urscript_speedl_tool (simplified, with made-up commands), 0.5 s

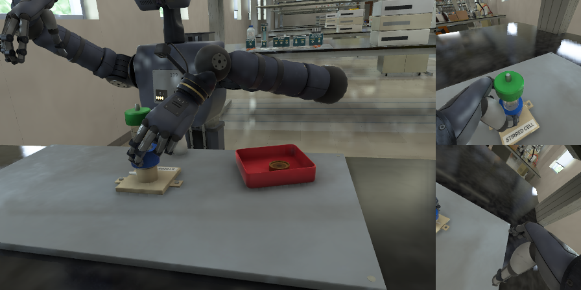R -397 40 755, 0 100 0, -39 0 -92, 96, tips 15 -12 123, 21 106 124, 4 106 125, -13 107 122, -28 104 102. L -158 231 609, -48 85 19, 35 -1 94, 48, tips 15 -16 124, 23 -79 125, 6 -79 125, -10 -40 62, -21 -40 56. Camera 301, -2 35 94, 100 6 0

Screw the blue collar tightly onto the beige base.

right: speedl(in_tool([0.000, 0.000, 0.000, 0.00, 0.00, 0.00]), a=5)
right: rq_move(0)
right: set_thumb([0.000, 0.000, 0.000])
right: set_index([0.000, 0.000, 0.000])
right: set_middle([0.000, 0.000, 0.000])
right: set_ring([0.000, 0.000, 0.000])
right: set_little([0.000, 0.000, 0.000])
left: speedl(in_tool([0.001, -0.006, 0.000, -0.82, 0.00, 1.33]), a=5)
left: rq_move(162)
left: set_thumb([-0.004, 0.044, 0.013])
left: set_index([0.002, -0.020, 0.006])
left: set_middle([0.001, -0.021, 0.006])
left: set_ring([0.000, 0.000, -0.005])
left: set_little([-0.001, -0.002, -0.008])
